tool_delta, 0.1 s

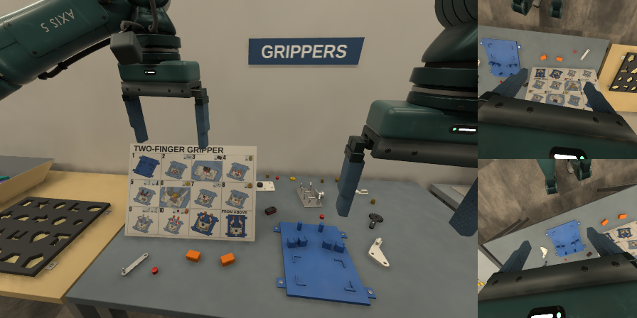R 186 155 174, 0 100 0, -97 0 24, 110. L -119 119 323, 0 100 0, -97 0 24, 110. Base. Head 14 26. Camera 508, 0 44 90, 100 0 0

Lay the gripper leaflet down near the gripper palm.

R501500500 L501500500500500500500 B538532483
